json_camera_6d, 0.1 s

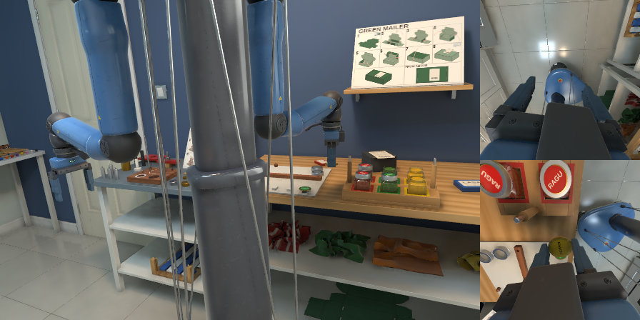R 340 7 1229, 7 96 26, -23 27 -93, 46. L -537 104 1077, 7 96 26, 61 -25 75, 94. Base. Camera 1284, -7 -96 -26
{"right": {"position": [0.340, 0.007, 1.229], "rotation": [0.970, -0.008, -0.245, -0.234, 0.267, -0.935], "gripper": 0.046}, "left": {"position": [-0.537, 0.104, 1.077], "rotation": [-0.787, -0.103, 0.608, 0.612, -0.249, 0.751], "gripper": 0.094}, "base": [0.000, 0.000, 0.000]}

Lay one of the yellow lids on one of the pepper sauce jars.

{"right": {"position": [0.377, -0.007, 1.208], "rotation": [0.980, -0.026, -0.195, -0.182, 0.267, -0.947], "gripper": 0.042}, "left": {"position": [-0.536, 0.104, 1.077], "rotation": [-0.787, -0.103, 0.608, 0.612, -0.248, 0.751], "gripper": 0.094}, "base": [0.000, 0.000, 0.000]}
